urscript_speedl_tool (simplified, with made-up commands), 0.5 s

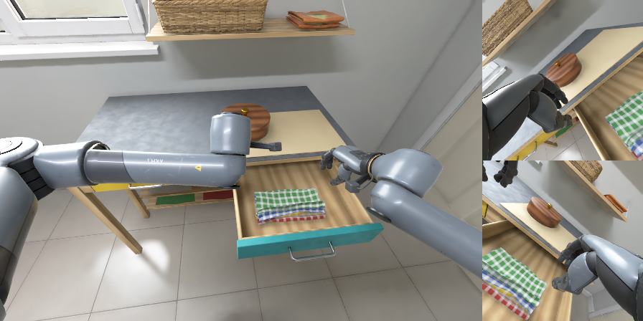R 261 431 378, -5 97 23, -18 -24 95, 34, tips 17 22 124, 26 72 125, 6 72 125, -13 40 66. L -1 399 415, 1 99 12, 2 12 -99, 23, tips 17 -27 123, 25 -67 125, 6 -67 124, -13 -40 67. Base. Head 0 45. Camera 1318, 0 71 71, 100 0 0

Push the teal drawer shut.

right: speedl(in_tool([0.037, -0.126, 0.041, -0.51, 0.00, 0.01]), a=5)
right: rq_move(164)
right: set_thumb([0.000, 0.000, 0.000])
right: set_index([0.000, 0.000, 0.000])
right: set_middle([0.000, 0.000, 0.000])
right: set_ring([0.000, 0.000, 0.000])
left: speedl(in_tool([-0.130, -0.007, 0.006, 0.25, 0.02, 0.07]), a=5)
left: rq_move(193)
left: set_thumb([0.000, 0.000, 0.000])
left: set_index([0.000, 0.000, 0.000])
left: set_middle([0.000, 0.000, 0.000])
left: set_ring([0.000, 0.000, 0.000])
set_base([0.000, 0.000, 0.000])
set_head([0.00, 0.00])
